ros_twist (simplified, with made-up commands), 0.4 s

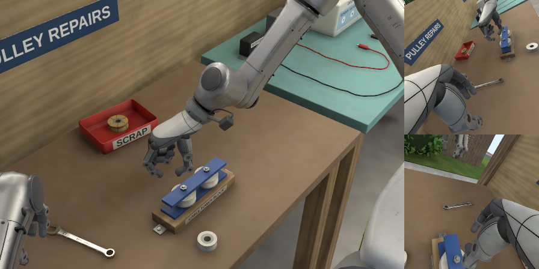R 582 -14 112, -7 12 -99, 66 75 5, 13, tips 16 30 122, 18 71 124, 7 47 80, -11 43 71. L 594 319 179, 0 0 -100, -57 82 0, 43, tips 14 -21 134, 26 -80 135, 7 -81 135, -11 -43 71. Base. Camera 10 575 861, 50 -61 -61, -77 -64 1

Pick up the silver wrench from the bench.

right_twist: {linear: {x: 0.095, y: 0.216, z: -0.007}, angular: {x: 0.02, y: 0.00, z: 0.88}}
right_gripper: {position: 0.013}
right_thumb: {thumb_x: 0.000, thumb_y: 0.000, thumb_z: 0.000}
right_index: {index_x: 0.000, index_y: 0.000, index_z: 0.000}
right_middle: {middle_x: 0.000, middle_y: 0.000, middle_z: 0.000}
right_ring: {ring_x: 0.000, ring_y: 0.000, ring_z: 0.000}
left_twist: {linear: {x: 0.001, y: 0.001, z: -0.001}, angular: {x: 0.00, y: 0.00, z: 0.00}}
left_gripper: {position: 0.043}
left_thumb: {thumb_x: 0.000, thumb_y: 0.000, thumb_z: 0.000}
left_index: {index_x: 0.000, index_y: 0.000, index_z: 0.000}
left_middle: {middle_x: 0.000, middle_y: 0.000, middle_z: 0.000}
left_ring: {ring_x: 0.000, ring_y: 0.000, ring_z: 0.000}
cmd_vel: {linear: {x: 0.000, y: 0.000}, angular: {z: 0.000}}
